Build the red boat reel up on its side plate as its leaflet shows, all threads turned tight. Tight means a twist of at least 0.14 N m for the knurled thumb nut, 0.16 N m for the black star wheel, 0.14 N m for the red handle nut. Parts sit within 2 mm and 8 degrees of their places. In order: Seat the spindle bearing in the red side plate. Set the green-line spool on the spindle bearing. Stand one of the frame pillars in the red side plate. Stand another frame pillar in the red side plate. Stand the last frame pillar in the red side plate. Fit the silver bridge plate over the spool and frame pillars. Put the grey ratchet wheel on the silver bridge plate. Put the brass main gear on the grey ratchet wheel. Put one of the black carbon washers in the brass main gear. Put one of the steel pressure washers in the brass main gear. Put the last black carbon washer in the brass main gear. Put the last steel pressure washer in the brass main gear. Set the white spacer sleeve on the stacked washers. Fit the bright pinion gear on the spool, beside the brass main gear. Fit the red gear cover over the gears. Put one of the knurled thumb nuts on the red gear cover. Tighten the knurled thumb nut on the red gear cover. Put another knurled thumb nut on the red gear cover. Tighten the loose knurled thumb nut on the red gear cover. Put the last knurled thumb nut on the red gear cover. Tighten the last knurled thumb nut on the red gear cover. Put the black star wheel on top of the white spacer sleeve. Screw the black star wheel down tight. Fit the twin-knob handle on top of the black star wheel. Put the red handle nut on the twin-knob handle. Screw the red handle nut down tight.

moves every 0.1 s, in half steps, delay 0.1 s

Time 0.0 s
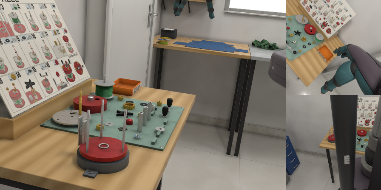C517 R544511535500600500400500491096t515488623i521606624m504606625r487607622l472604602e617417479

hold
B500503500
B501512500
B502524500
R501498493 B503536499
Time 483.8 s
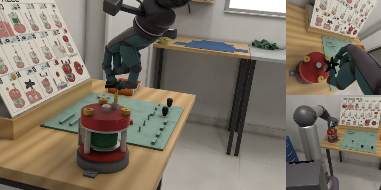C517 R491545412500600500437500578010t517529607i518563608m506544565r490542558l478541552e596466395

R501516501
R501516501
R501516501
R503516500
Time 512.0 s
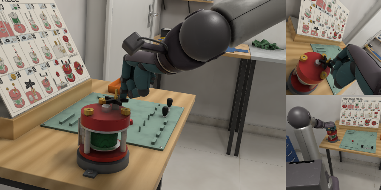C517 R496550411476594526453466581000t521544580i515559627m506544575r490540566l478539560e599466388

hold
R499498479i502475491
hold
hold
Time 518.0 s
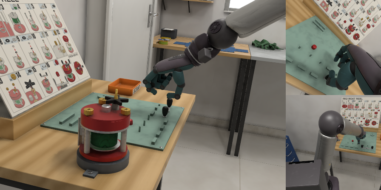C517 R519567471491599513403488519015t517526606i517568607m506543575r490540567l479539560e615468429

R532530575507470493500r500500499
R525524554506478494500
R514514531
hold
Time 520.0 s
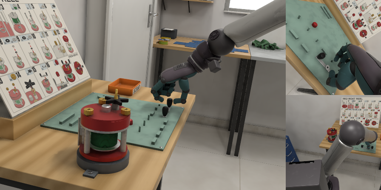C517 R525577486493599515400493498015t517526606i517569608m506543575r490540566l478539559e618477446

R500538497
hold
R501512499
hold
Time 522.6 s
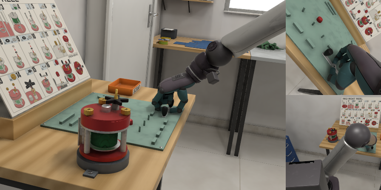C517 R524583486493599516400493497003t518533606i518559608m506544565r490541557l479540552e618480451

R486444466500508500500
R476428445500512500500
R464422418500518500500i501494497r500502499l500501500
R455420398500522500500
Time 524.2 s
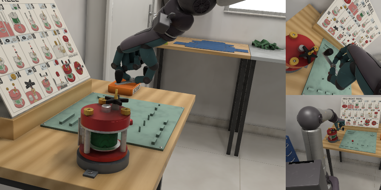C517 R497545425501599517409493542004t518533606i518559608m506545563r490543556l478542551e606464403

R464490418500518500500
R476506442500512500500
R487510467
R494508483499504501500t498502498
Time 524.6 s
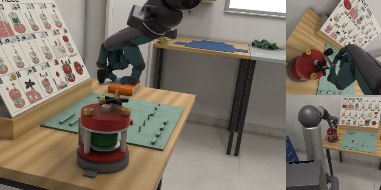C517 R491544413502598517414493550004t518533606i518559608m506545563r490543556l478542551e599465402

hold
hold
hold
hold
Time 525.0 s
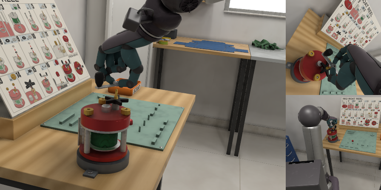C517 R490544411502599517415493551004t517533606i518559608m506545563r490543556l478542551e598466401

hold
hold
R503500503
R503500506
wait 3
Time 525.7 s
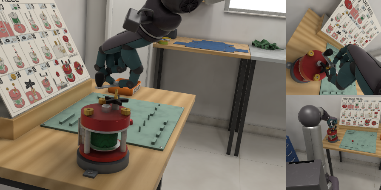C517 R490545412502599517415493551004t517533606i518559608m506545563r490543556l478542551e598466401

hold
R503498500500498500500
R503500500500494500500
R503502500500490500500
R501502501500488500500
R501502501500486500500
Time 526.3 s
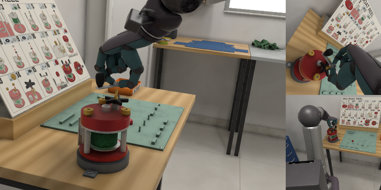C517 R491545412502599517413493550004t517533606i518559608m506545563r490543556l478542551e598466401

R501502501500486500500
R501504499500486500500
R501504499
R501504501
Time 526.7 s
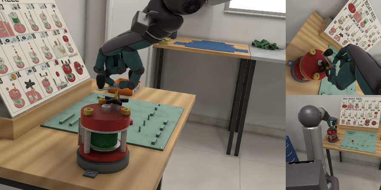C517 R490545412501599517410493543004t517533606i518559608m506545563r490543556l478542551e599466402

R501504501
hold
R501504501
R501504501
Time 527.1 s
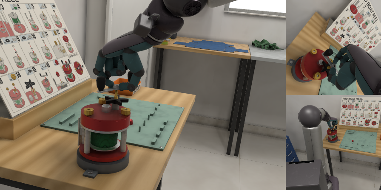C517 R490546412500599517409493541004t517533606i518559608m506545563r490543556l478542551e599466402

R501508501
R503510500
R503512500
R503512500
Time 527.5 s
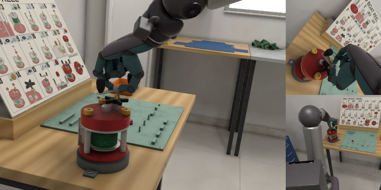C517 R490547412500599517409493541004t517533606i518559608m506545563r490543556l478542551e599466402

R503512500
R503510500
hold
hold
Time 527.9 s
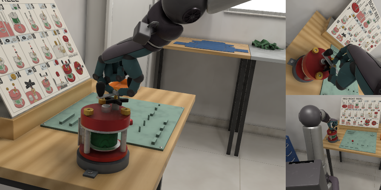C517 R490549412500599517409493541004t517533606i518559608m506545563r490543556l478542551e598466402

hold
hold
R503500500t500501499i501496498
Rt500501500i500499500
Rt500498500i500502500
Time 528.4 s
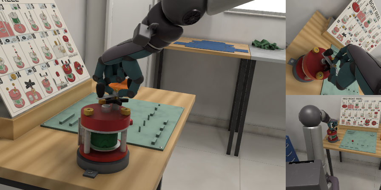C517 R490550412500599517409493541004t517534605i518559608m506545563r490543556l478542551e598466402

Rt500495500i500504500
Rt500493500i499507499m500499502r500499502l500499501
Rt500496500i499506499m500499506r500498504l501498503
Rt500498501r500496505l500499503
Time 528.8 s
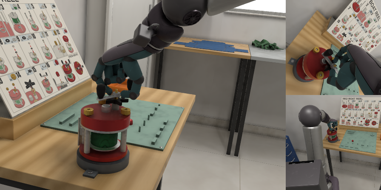C517 R490550411500599517409493541012t517528606i518565608m506544564r490543557l478541552e598466402

Ri500501500m500500506r500498506l501499505
Rm500500506r500500504
Rt501500500i500499500r500501503l500500503
Rr500500502l500500502
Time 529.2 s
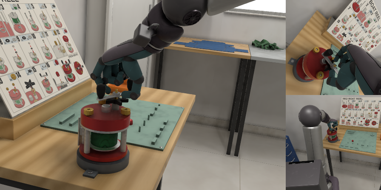C517 R490550411500599517409493541013t517527606i517567608m506543572r490540563l479540557e598466402

Rr500500502l500500502
Rr500500502
hold
Rl500499501
R501488501t499497500i499503500
R501466504
R503442514500494500500i500502500
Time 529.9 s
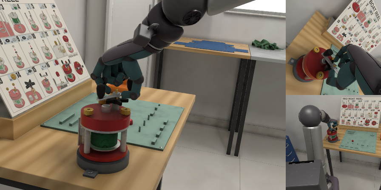C517 R490550411500599517409493541014t517527606i517567608m506543574r490541566l478539560e598466402

R507424535501484499500i500501500l501500500
R511432557503470497500
R514458576503460494500
R515492592503452494500
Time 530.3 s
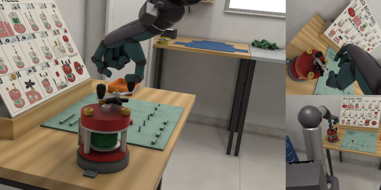C517 R491540415500598518406494535018t517524606i517570608m506543574r490541566l479539560e603465403

R515520598504448496500
R517538602506448497500e503504548
R517552602506448497500
R517562605506448497500
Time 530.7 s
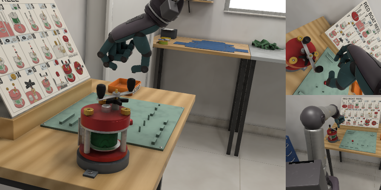C517 R493541429498598519401497509018t517524606i517570608m506543574r490541566l479539560e605465407

R517574605506446497500
R518588600507448499500
R517602596506450500500
R514610582506456500500
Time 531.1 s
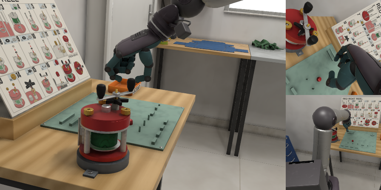C517 R495552445495598521402499482018t517524606i517570608m506543574r490541566l479539560e603467420

R512612564503466500500
R508600542503476500500
R507580524
R504556510
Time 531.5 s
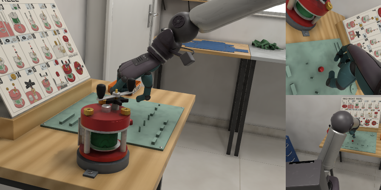C517 R497569456491597522407500462018t517524606i517570608m506543574r490541566l479539560e600475438

R503532503
hold
R503506500
hold
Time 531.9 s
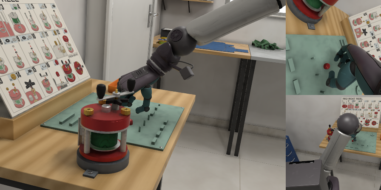C517 R497576458491597522408500460018t517524606i517570608m506543574r490541566l479539560e598478443

hold
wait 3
R501496499
hold
hold
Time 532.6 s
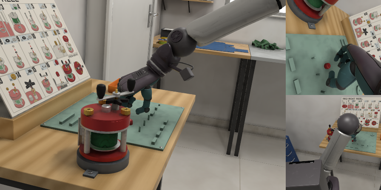C517 R497577458491597522408500460018t517524606i517570608m506543574r490541566l479539560e598478443

hold
hold
R503516497
R503530497
R503540497
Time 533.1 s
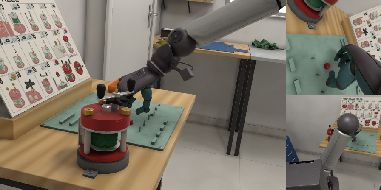C517 R497577457491597522408500460018t517524606i517570608m506543574r490541566l479539560e598478443

R501534499
R501524499
hold
hold
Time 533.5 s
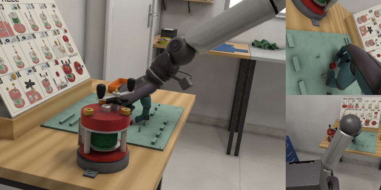C517 R497583457491597522408500460018t517524606i517570608m506543574r490541566l479539560e596480445

Rt501505500i501495500
hold
Ri501495500
Rt500502500i500495500
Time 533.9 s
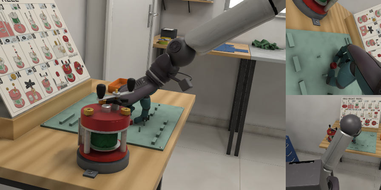C517 R497583457491597522408500460012t517528606i518565608m506543574r490541566l479539560e596480446

Ri500495500
Rt500502500i500495500
Rt500503500i501495500
Rt500499500i500499500
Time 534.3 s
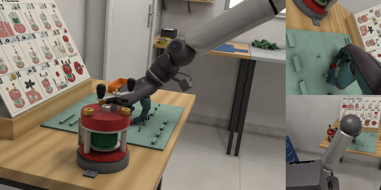C517 R497583457491597522408500460007t517530607i518561608m506543574r490541566l479539560e596480446

Rt500502498i500498498m500500499r500500499l500500499
Rt501504497i501496497m500500497r500500497l500500497
Rt501506497i501495497l501500497
Rm500500497r500500497
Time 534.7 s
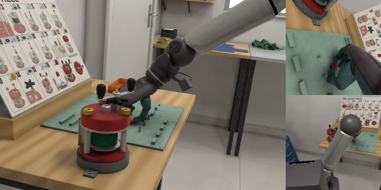C517 R497583457491597522408500460006t518531606i518560607m506544572r490541564l479539558e596480446

Rt500505498i501493497m500500497r500500497l501501497
Rm500500497
Rm500500497r500500497
Ri501493497m500500497r500500497l500500498
hold
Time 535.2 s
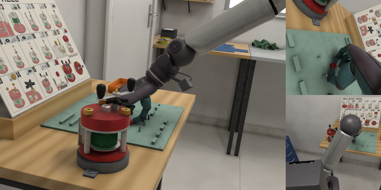C517 R497583457491597522408500460005t518532606i518560608m506544568r490540560l479540555e596480446

Rm500500497r500501497l500500498
hold
R501496499
R501480499m500501498r499501499l500501499
R501460499
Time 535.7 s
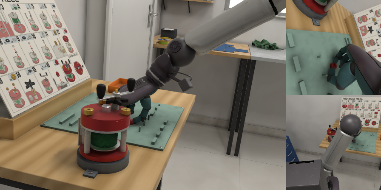C517 R497583457491597522408500460005t518532606i518560608m507544564r490541557l479540552e596480446

R500432494501502501500
R500408489501504501500r500501499l500501499
R499388476500508500500
R497374463500514500500
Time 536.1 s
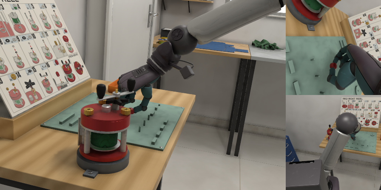C517 R497573456490597523408500461006t518532606i518560608m506545563r490542556l478541551e598477441

R495372443500524500500
R492376426500532500500
R488388408500540500500
R486402395500544500500
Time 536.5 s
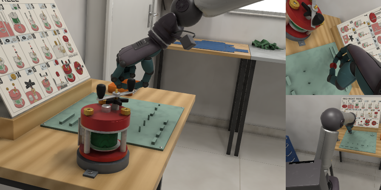C517 R496554448494597524404500473006t518532606i518560608m506545563r490543556l478542551e602469426

R486418387500548500500
R486434384500550500500
R485450383500552500500
R484464387500550503500
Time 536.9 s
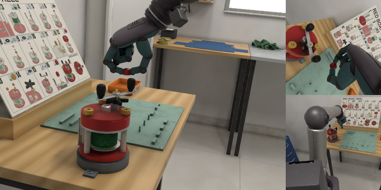C517 R493542431500597524400501497006t518532606i518560608m506545563r490543556l478542551e604465410

R485484397500546503500
R488504414500540503500
R492524438501530501500
R495532463
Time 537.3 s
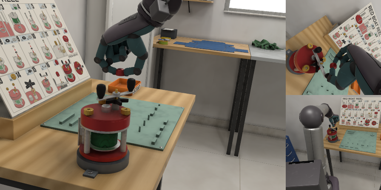C517 R491540415505597524402500520006t518532606i518560608m506545563r490543556l478542551e602465404

R499526482
hold
hold
hold
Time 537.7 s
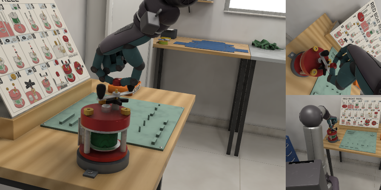C517 R491544412506597524403500526006t518532606i518560608m506545563r490543556l478542551e599466403

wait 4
R503500503
hold
hold
R501498501
hold
hold
R501500501
R500504503
R499508501
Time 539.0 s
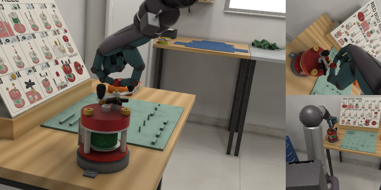C517 R491544412506597524403500526006t518532606i518560608m506545563r490543556l478542551e599466403

R499510501
R500512500
R503512500
R503510500t500502499i501496499
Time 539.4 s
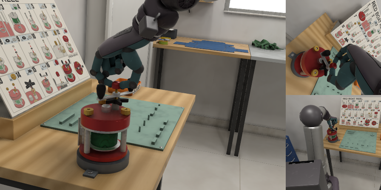C517 R490546412506597524403500526006t518532606i518560608m506545563r490543556l478542551e598466403

Rt501500500i500499500
R501504501t500498500i500502500
Rt500495500i499504499
Rt499495501i499505500
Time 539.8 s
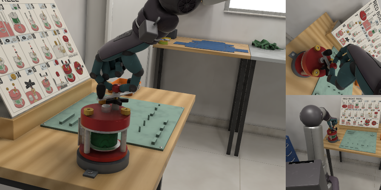C517 R490547412506597524403500526007t518531607i518561608m506545563r490543556l478542551e598466403

Rt500497500m500500501
Rm500499505r500497503l500499501
Rm500499506r500498506l500498505
Rm500500506r500499505l500499504
